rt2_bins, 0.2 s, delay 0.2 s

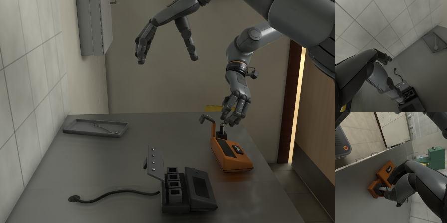R 414 -259 87, 49 11 -87, -24 97 0, 28, tips 17 25 124, 26 69 124, 6 69 124, -13 40 67. L 596 -91 312, 0 0 -100, -100 0 0, 96, tips 17 13 122, 29 -106 123, 6 -107 125, -18 -107 121. Camera 635 720 481, -4 -94 -35, -100 5 -1

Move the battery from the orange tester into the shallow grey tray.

0 131 128 122 128 128 128 194 128 129 128 128 129 129 128 127 129 128 128 128 128 128 128 128 128 128 0 128 128 128 128 128 128 128 128 128 128 128 128
